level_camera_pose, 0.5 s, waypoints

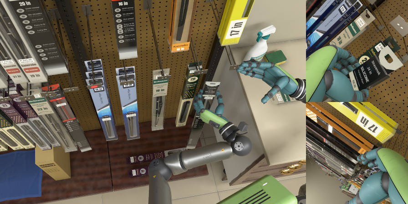R 301 775 440, -89 -17 -43, -42 -10 90, 96, tips 15 -12 123, 21 106 124, 4 106 125, -13 107 122, -28 104 102. L 226 1036 537, 3 5 100, 100 1 -3, 45, tips 15 -17 124, 21 -76 126, 4 -77 125, -12 -76 121, -27 -75 109. Camera 2260, 1 90 44, 100 -2 0
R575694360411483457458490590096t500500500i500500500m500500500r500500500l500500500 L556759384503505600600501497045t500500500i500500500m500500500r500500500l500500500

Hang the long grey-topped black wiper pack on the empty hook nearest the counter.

L577760389507506600600501493030t501490499i500505500m500502500r499501500
